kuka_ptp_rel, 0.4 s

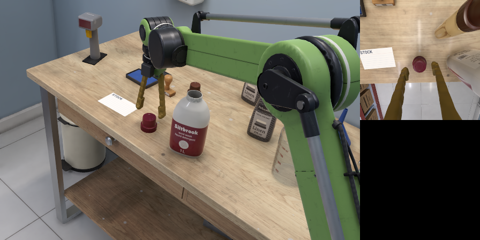R joints 23 42 110 1 90 -124, 849 -342 75, 0 1 -100, -98 -19 0, 65. Torso joints 183. Camera 209 386 762, 47 -65 -59, -76 -64 11

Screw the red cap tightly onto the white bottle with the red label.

PTP_REL {A1 -0.06, A2 1.81, A3 3.34, A4 0.01, A5 0.02, A6 0.06}
GRIP(57.0)
